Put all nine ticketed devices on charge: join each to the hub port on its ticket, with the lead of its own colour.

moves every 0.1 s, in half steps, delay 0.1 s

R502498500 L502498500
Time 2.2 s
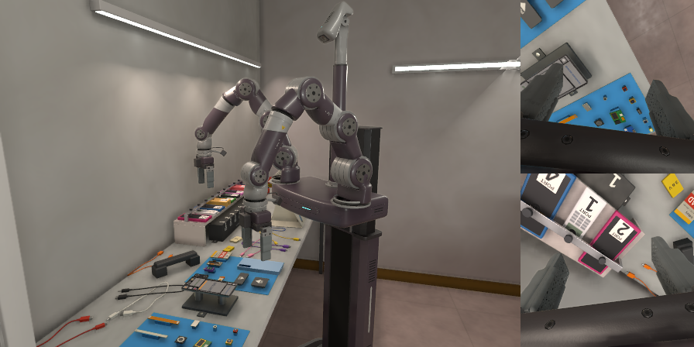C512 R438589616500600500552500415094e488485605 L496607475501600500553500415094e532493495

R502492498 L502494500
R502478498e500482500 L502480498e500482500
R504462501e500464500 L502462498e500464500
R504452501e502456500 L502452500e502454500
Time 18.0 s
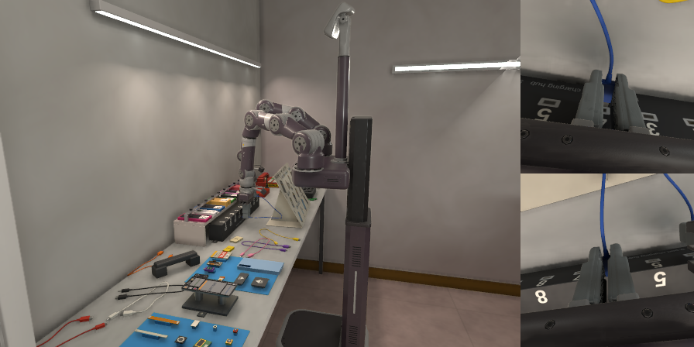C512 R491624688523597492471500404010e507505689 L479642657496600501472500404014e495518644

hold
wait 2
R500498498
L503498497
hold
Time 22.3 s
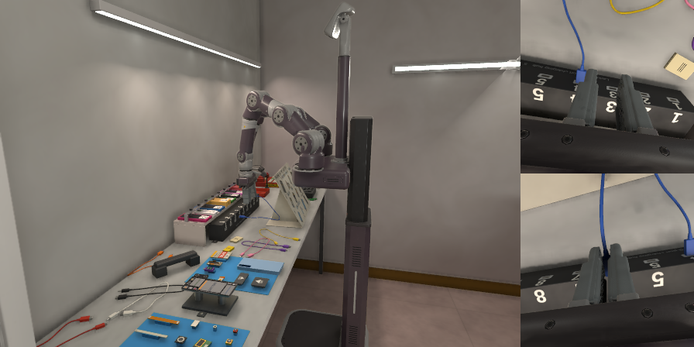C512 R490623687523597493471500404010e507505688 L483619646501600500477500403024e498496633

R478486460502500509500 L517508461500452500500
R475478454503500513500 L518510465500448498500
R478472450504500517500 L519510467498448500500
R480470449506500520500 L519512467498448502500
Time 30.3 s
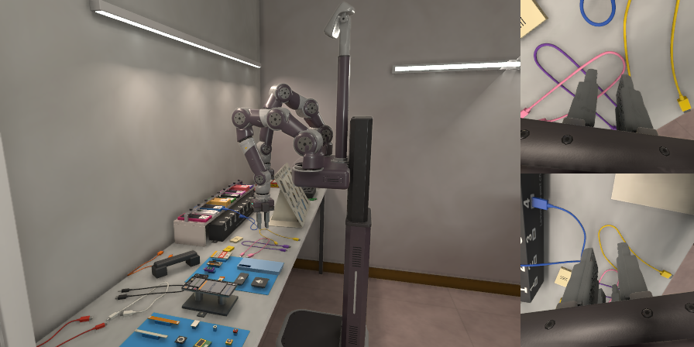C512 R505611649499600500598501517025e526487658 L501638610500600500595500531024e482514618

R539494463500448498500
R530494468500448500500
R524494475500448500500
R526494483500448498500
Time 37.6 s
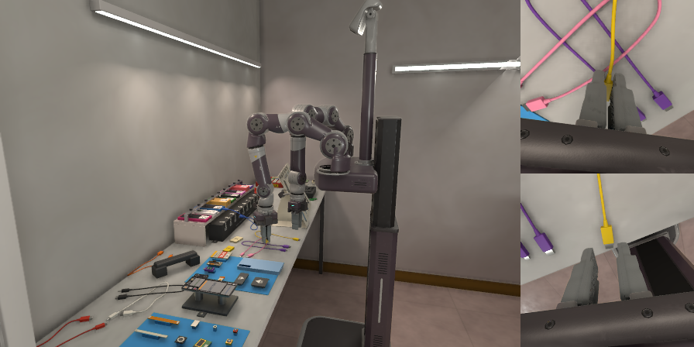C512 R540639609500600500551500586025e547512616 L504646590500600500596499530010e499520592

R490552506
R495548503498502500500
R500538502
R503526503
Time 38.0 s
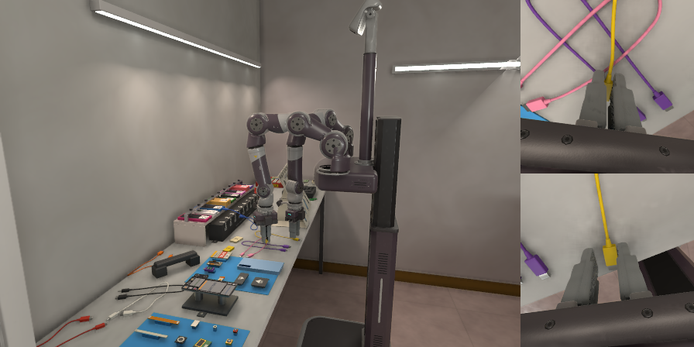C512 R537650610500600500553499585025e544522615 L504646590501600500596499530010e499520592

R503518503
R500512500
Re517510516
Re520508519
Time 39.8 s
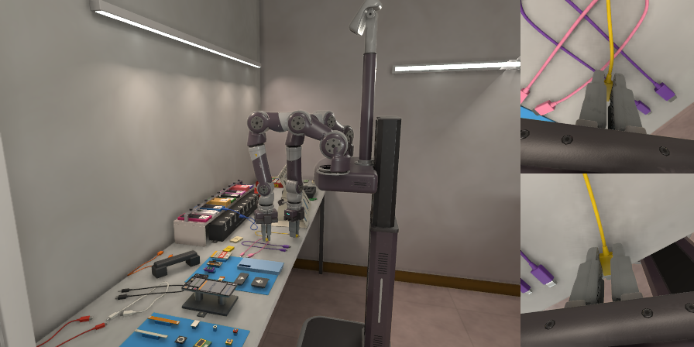C512 R537649611500600499567500574014e542522615 L505644590500600500599500513010e500518592

R499482506500552500500 L508484502500540500500
R499482506500552500500 L508482502500540500500
R501482506500552500500 L505482503500538500500
R503482507500552500500 L505484503500538500500
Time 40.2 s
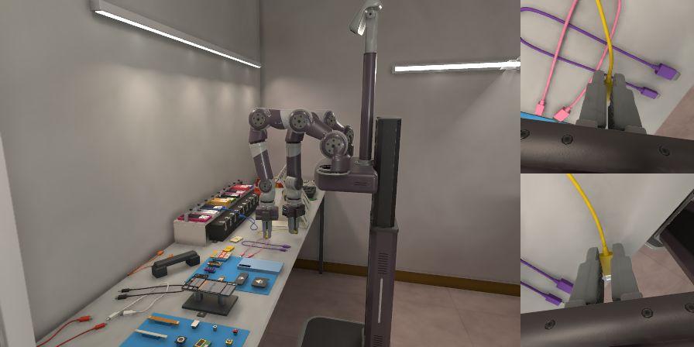C512 R536645612500600500591500542014e542518616 L506641590500600500599500483010e501515592

R504484509500552500500 L504484501500538500500
R508484512500552498500 L502482500498538500500
R509484514500552500500 L498482498498540500500
R509484516498550500500 L498484498500540500500
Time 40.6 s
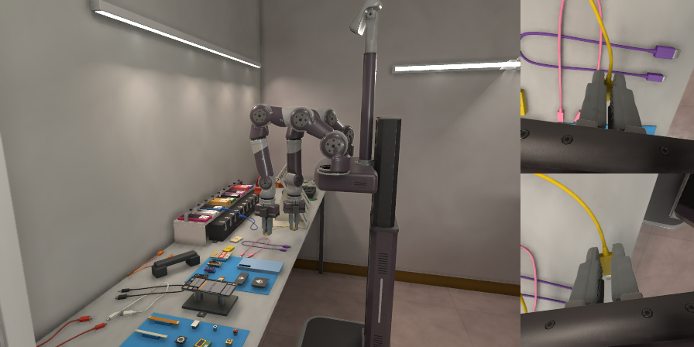C512 R537641614500600500600500503014e543515618 L506637590500600500590500455010e502511592

R504484519498550500500 L499484496500538500500
R500484520500552500500 L501482494500538500500
R496484520500552500500 L508482493500538500500
R490486518500552500500 L511484496500538500500
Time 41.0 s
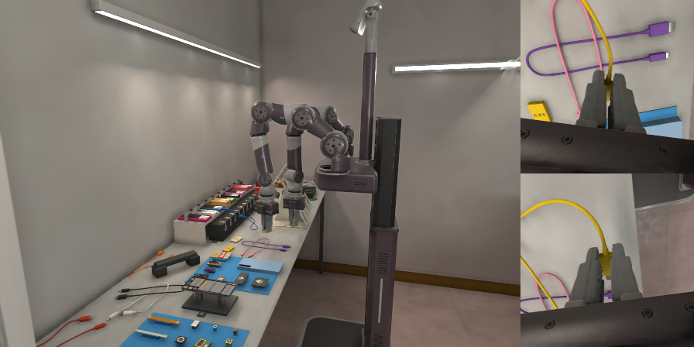C512 R537638618499600500593501464014e543511621 L506634589500600500572500431010e503508590

R485486513500552500500 L514484501500538500500
R484486509500552500500 L515484505500540500500
R485486505500552500500 L514482509500540500500
R487486501500552500500 L514482511500538500500
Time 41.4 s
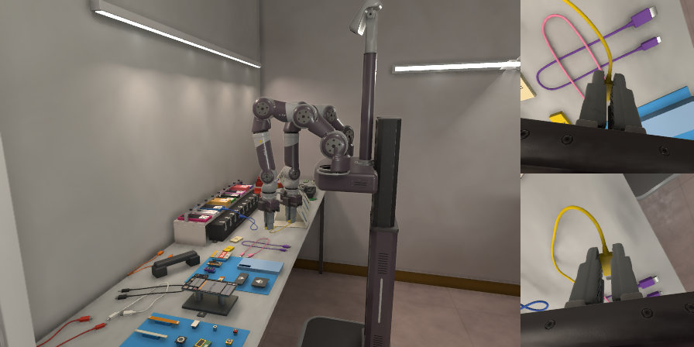C512 R534635620499600500572500431014e541509625 L508631589500600500548500413010e505504590

R490486500500550500500 L512484513500538500500
R492488500500550500500 L510484510500538500500
R493488503500552500500 L509482506500538500500
R494488507500552500500 L507482504500538500500
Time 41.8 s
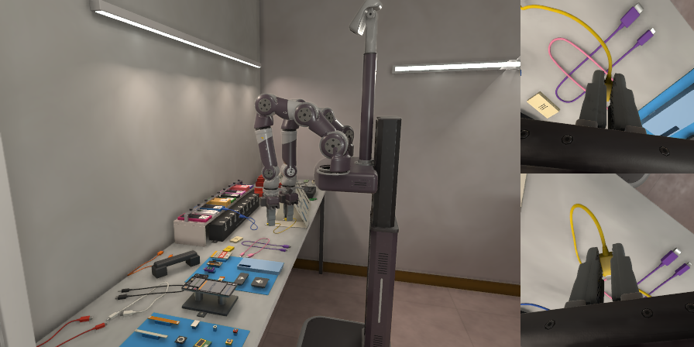C512 R531632620499600500540500408014e539506625 L510627591500600500521500402010e508501592

R494486509500552500500 L507484504498540500500
R494486511500550500500 L507484504498538500500
R495486511502550500500 L507484504500536500500
R498488510502548498500 L506486501500532500500
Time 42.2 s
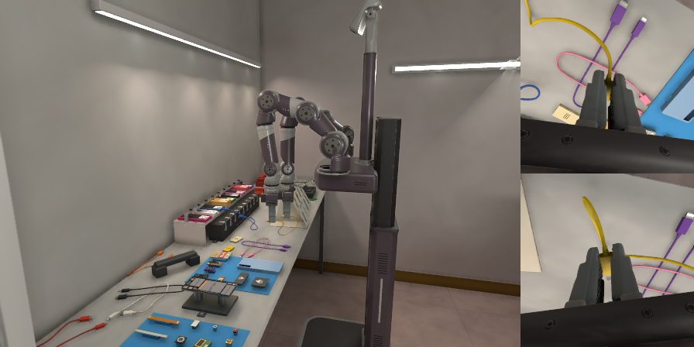C512 R529630622499600499502499400014e538504627 L511624592500600500492500400010e510497593

R496488507502542498500e502492511 L506488501500526500500
R495490505502532500500e506494511 L504492501500518500500
R500492508502522500500e509496504 L504494501500512500500
R503492505502512500500e504496499 L503492503500506500500
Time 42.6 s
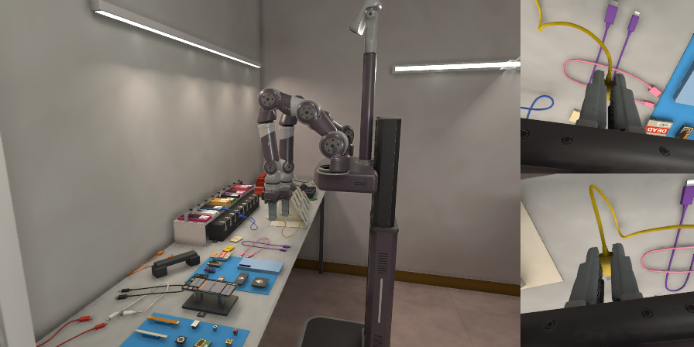C512 R528628623500600499474499403014e538502629 L512622592500600500474500403010e511495593

hold
hold
L502500500
hold
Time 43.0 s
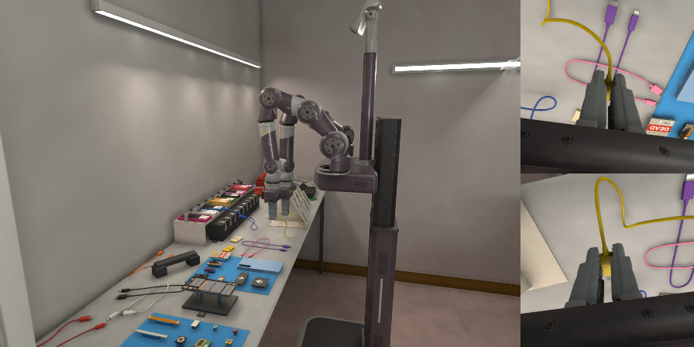C512 R528627624500600500471500404014e538501629 L512622592501600500473500404010e512495593

L502498500500502502500
hold
L502498500500500500500
hold
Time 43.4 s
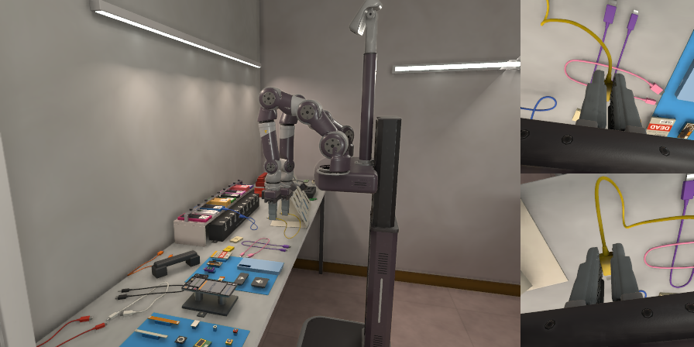C512 R528627624500600500471500404014e538501629 L512622592500600500472500404010e512495593

hold
B501501500
B507506500
B518516500
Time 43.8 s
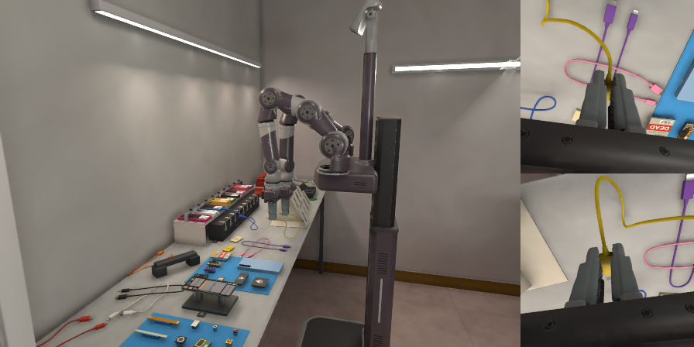C512 R528627624500600500471500404014e538501629 L512621592500600500472500404010e512495593

B529526500
B535531501
B533530501
B525522500
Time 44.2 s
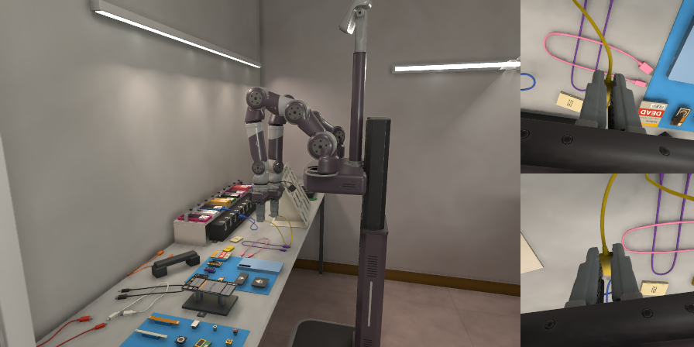C512 R512627616500600500471500404014e525501623 L496622584500600500472500404010e498495586

B512511500
L519492508
hold
hold
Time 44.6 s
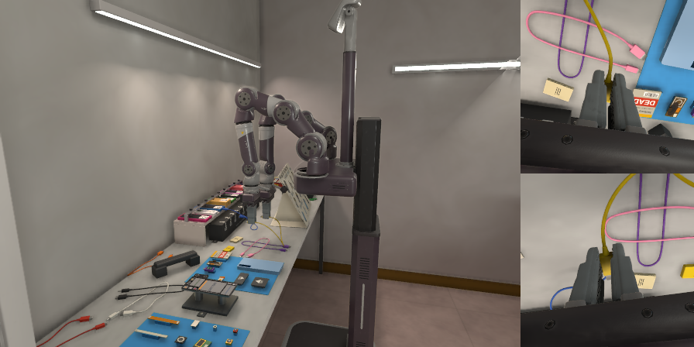C512 R507627614500600500471500404014e517501619 L491621582500600500472500404010e491494583

hold
hold
hold
R504498501
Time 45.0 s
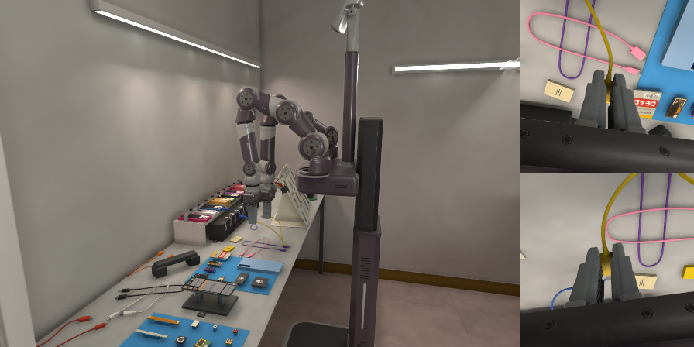C512 R506628613500600500471500404014e517501619 L490622582501600500472500404010e491495583

hold
hold
hold
R483504521 L499500516
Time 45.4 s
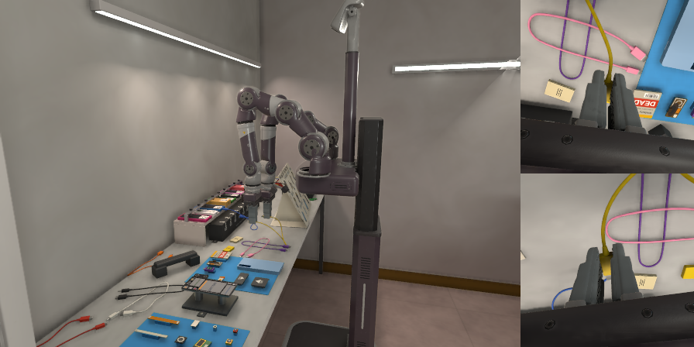C512 R507627614500600500471500404014e517501619 L491622582500600500472500404010e491495583

R464506543 L497498534
R451496563 L496498554
R445486576 L496498567
R442486579 L495498571
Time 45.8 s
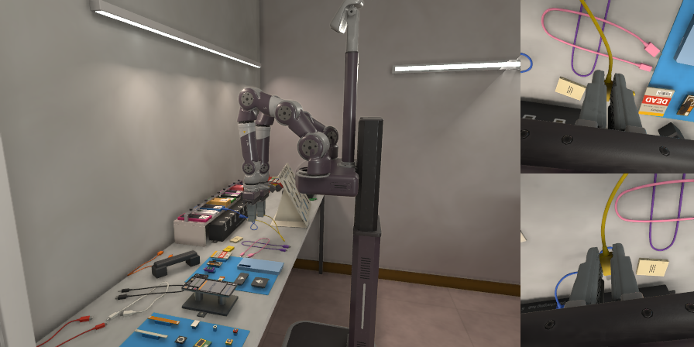C512 R498627623500600500471500404014e513502627 L490622590500600499472500404010e492495589

R438494577 L495496571
R438518566 L493496568
R439542556 L492498564
R448558540 L492496556
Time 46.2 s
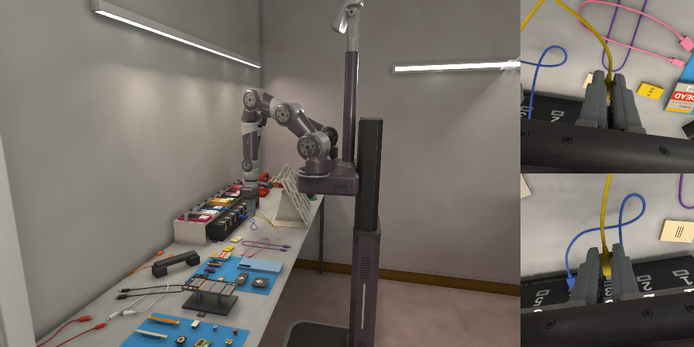C512 R485630639501600500471500404014e507504641 L488622605501600500472500404010e496496599

R460560526 L494496546
R473548512 L499498533
R483532504 L502498521
R494516501 L502498511
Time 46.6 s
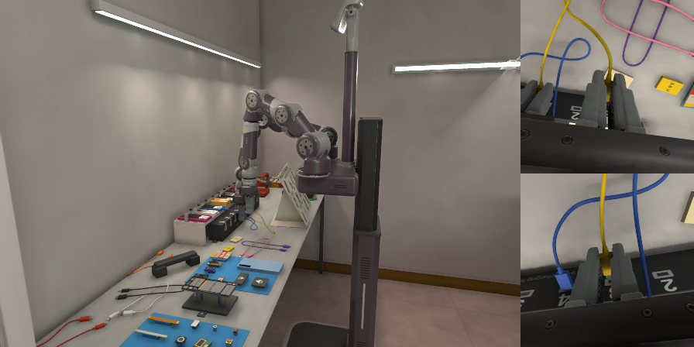C512 R476641644500600500471500404014e501517646 L486621614500600499472499404010e499496605

R500504500
hold
hold
hold
hold
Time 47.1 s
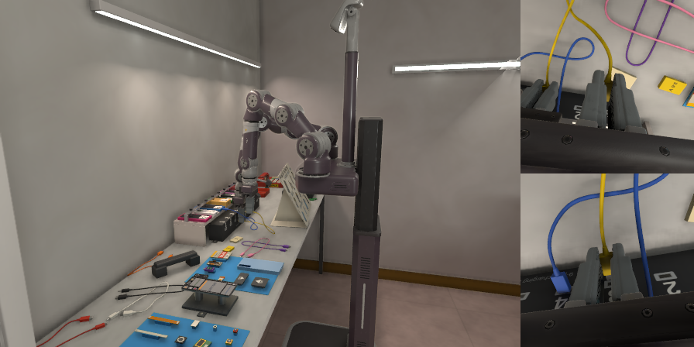C512 R476643644500600500471500404014e501520646 L486621615500600500472500404010e500496606

R500498498 L501500496
hold
hold
hold
R498498502
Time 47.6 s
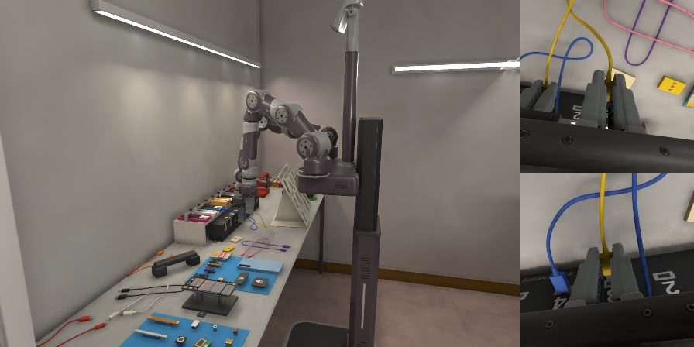C512 R476643644500600500471500404014e501520646 L486622615500600500472500404010e499497605

R493498503
R485498505 L502498500
R480498506
R487500505
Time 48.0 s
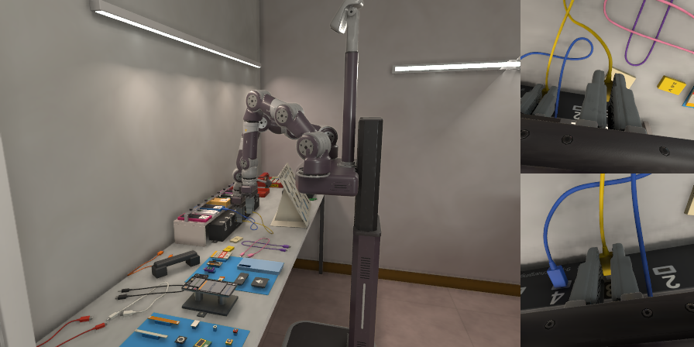C512 R473643645500600500471500404014e500521647 L486622615500600500472500404010e499497605

hold
hold
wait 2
R494500501
R489500502
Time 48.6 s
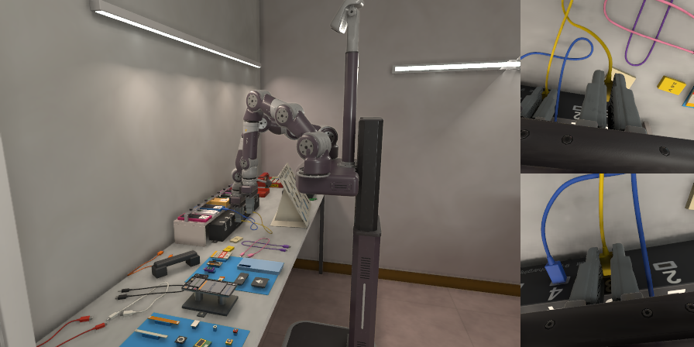C512 R472643645500600500471500404014e500521647 L486622615500600500472500404010e499497605

R487500503
hold
R493500503
R502500500
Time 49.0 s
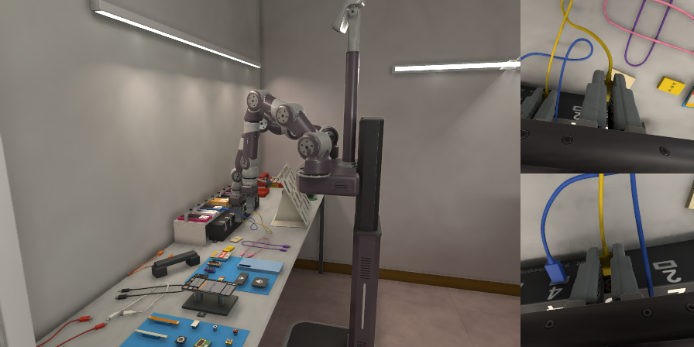C512 R472643645501600500471500404014e500522647 L487621614500600500472500404010e499497605

R504500499
hold
hold
hold
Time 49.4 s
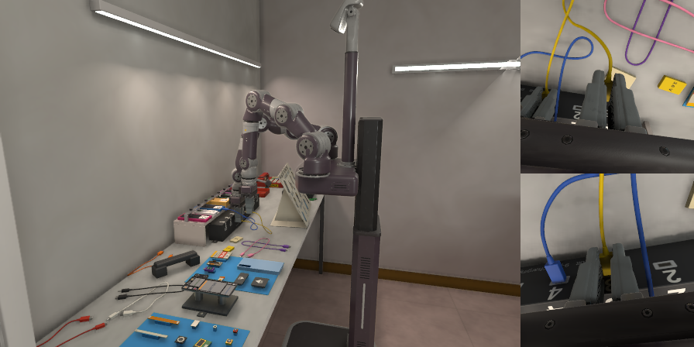C512 R472643645500600500471500404014e500521647 L486622615500600500472500404010e499497605

R502500498500500500510
hold
hold
hold
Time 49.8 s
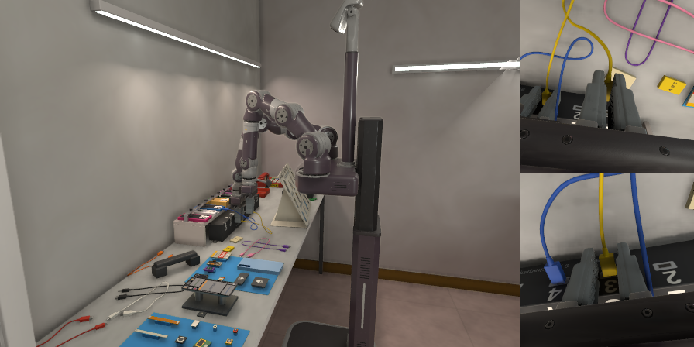C512 R472643645500600500471500404024e500521647 L486622615500600500472500404010e499497605

R504492501
R509472498500494500500
R511446496500486500500
R511422496500470500500
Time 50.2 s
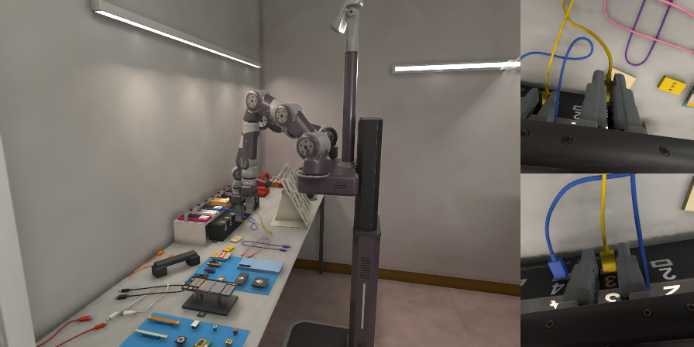C512 R473639645500600500474500403024e501519647 L486622615500600500472500404010e499497605

R513410499500456498500
R534420501500450498500
R561438503500450500500
R581458503500448500500
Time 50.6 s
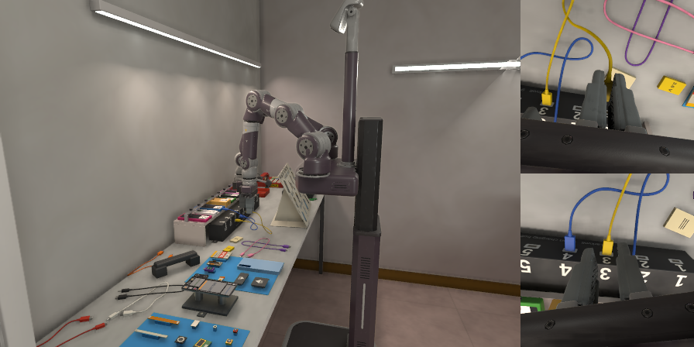C512 R479622645499600500506500400024e507503647 L486622615500600500472500404010e499497605

R591470503500448498500
R591462503500448498500
R581446503502448498500 L499498504
R571432503502448498500 L491494525
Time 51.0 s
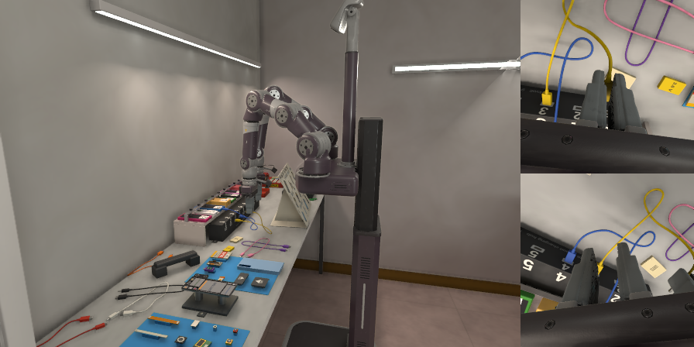C512 R497613646499600500543500410024e515490648 L486622615500600500472500404010e499497605

R563422503500448498500 L482488547
R556418504500448498500 L475478568
R554418504500450498500 L472470582502500500500
R549424502500454498500 L470474590
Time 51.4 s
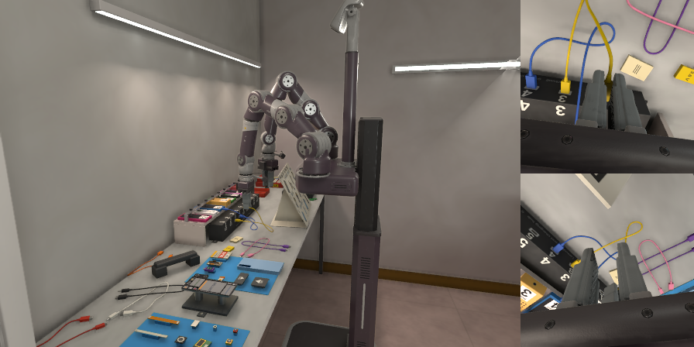C512 R510596646499600500574501433024e531475649 L481618626500600499472499404010e501497609

R543432501500458498500 L468482591
R533448501500468498500e582478510 L466500589e500516518
R522466501500480498500e559490509 L465516585e490556539
R513482499500490498500e530498504 L466532572e486570534
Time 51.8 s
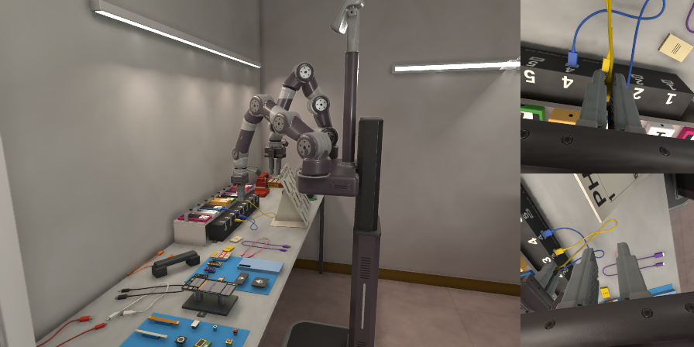C512 R518584647499600500590501456024e550465651 L474616646500600499472500404010e502501616

Re510500502 L463536557e486568528
L468532534502500500500e484558515
L478522518e489540506
L489510506e494520501
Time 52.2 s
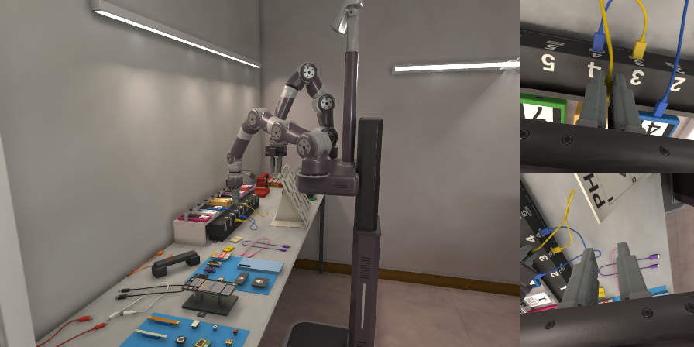C512 R518582647500600500591500458024e555465651 L466623657501600499472499404010e500516621

hold
hold
hold
hold
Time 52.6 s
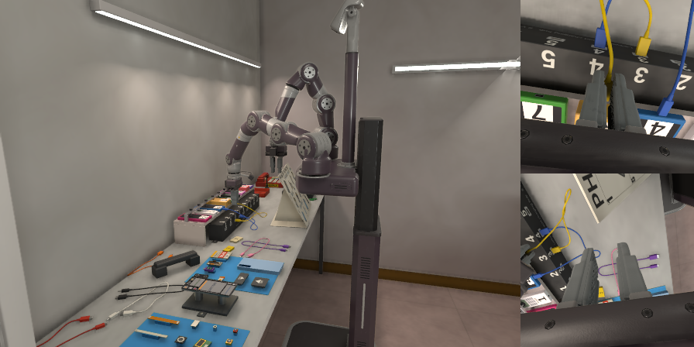C512 R519582647500600500591500458024e555465651 L465624657500600500472500404010e499518622

L498500498
L497498497
L497498497
L496498499
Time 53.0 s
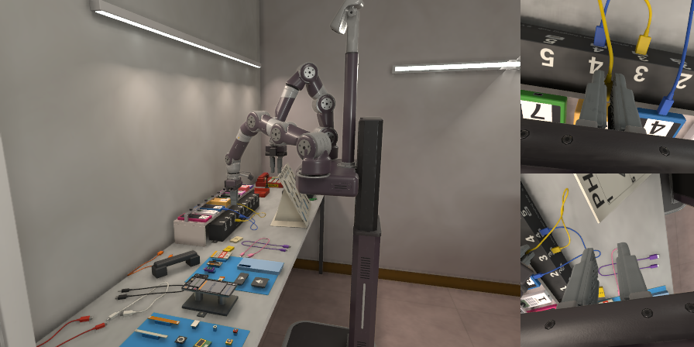C512 R519582647500600500591500458024e555465651 L464624657500600500472500404010e499518621

L487498501
L480498506
L485498505
hold
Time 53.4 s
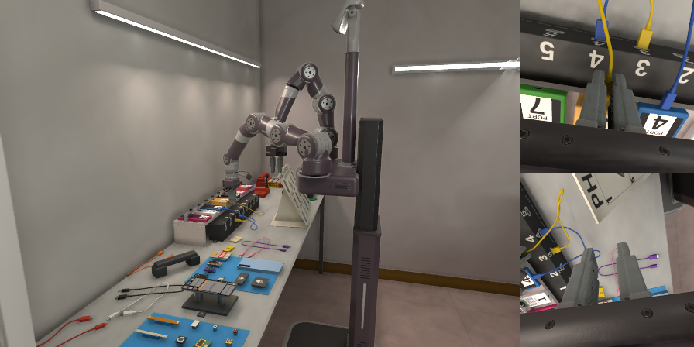C512 R519582647500600500591500458024e555465651 L462624658501600499472500404010e498521621

hold
hold
hold
L494500501
L489500502
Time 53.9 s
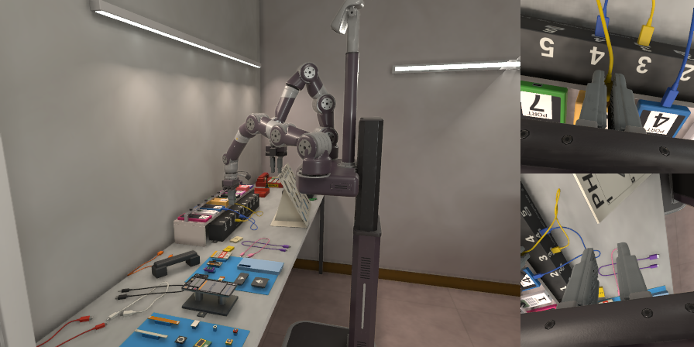C512 R519582647500600500591500458024e555465651 L461624658501600499472500404010e497521621

L487500503
L485500503
L492500500
L500500498
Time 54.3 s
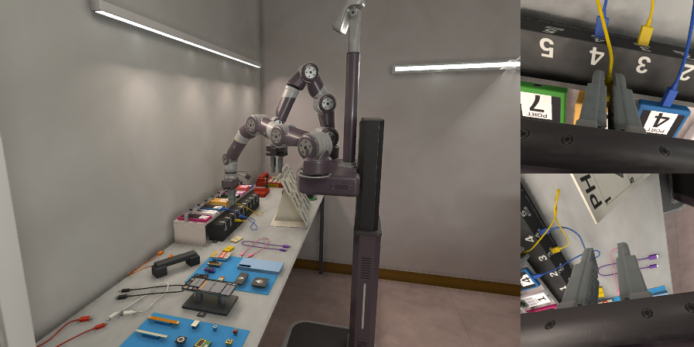C512 R519582647500600500591500458024e555465651 L461624658501600499472499404010e497522621

L502500498
hold
hold
hold
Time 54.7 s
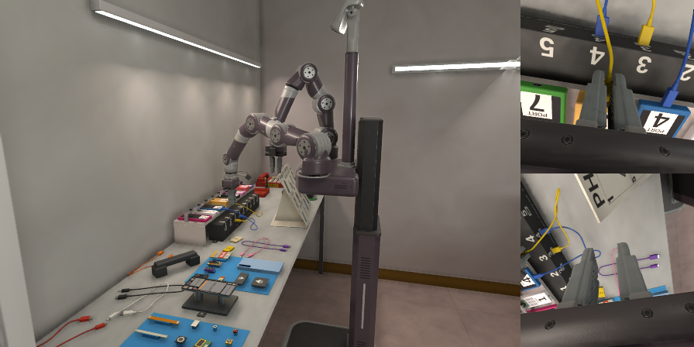C512 R518582647500600500591500458024e555465651 L461624658500600500472500404010e497521621

L502498498500500500515
hold
hold
hold
